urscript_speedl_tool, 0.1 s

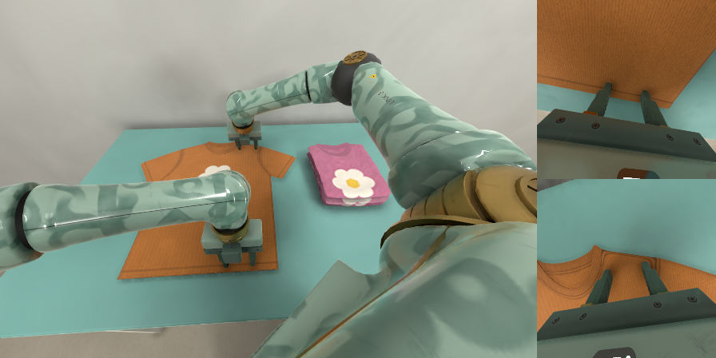R -81 435 553, -1 94 35, 100 0 4, 52. L -68 436 133, 0 99 -17, 100 1 6, 50. Base. Head -41 49. Camera 451, 0 75 66, 100 0 0

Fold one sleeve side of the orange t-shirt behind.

speedl(in_tool([0.000, 0.000, 0.000, 0.00, 0.00, 0.00]), a=5) # right
rq_move(134) # right
speedl(in_tool([0.000, 0.000, 0.000, 0.00, 0.00, 0.00]), a=5) # left
rq_move(139) # left
set_base([0.000, 0.000, 0.00])
set_head([0.00, 0.00])
